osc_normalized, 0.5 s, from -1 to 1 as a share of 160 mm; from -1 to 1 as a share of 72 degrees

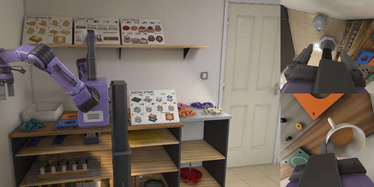R 184 -765 975, -1 1 -100, 91 -42 -1, 6. L 501 97 1206, 0 0 -100, 0 -100 0, 94. Base. Camera -16 1323 1417, -17 -97 -17, -99 17 0

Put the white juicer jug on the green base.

[0.001, -0.002, -0.002, 0.000, 0.000, 0.000, 1.00, 0.000, 0.000, 0.000, 0.000, 0.000, 0.000, -1.00, -0.522, 0.000, 0.000]
